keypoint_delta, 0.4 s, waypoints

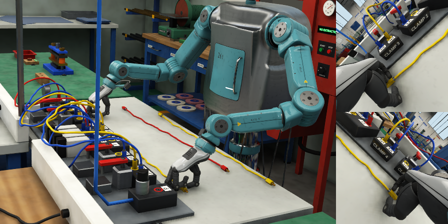R -257 631 2038, 4 100 3, -88 5 -48, 10, tips 18 29 107, 18 65 108, 7 43 74. L 82 637 1373, 4 100 1, 88 -4 47, 15, tips 17 -25 106, 17 -67 107, 6 -44 74. Base. Camera 633, 2 28 96, 100 -6 0

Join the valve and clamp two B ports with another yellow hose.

R495504497496499498504499503t500500500i500500500m500500500 L500504500506499504498500499t500500500i499496502m499500500
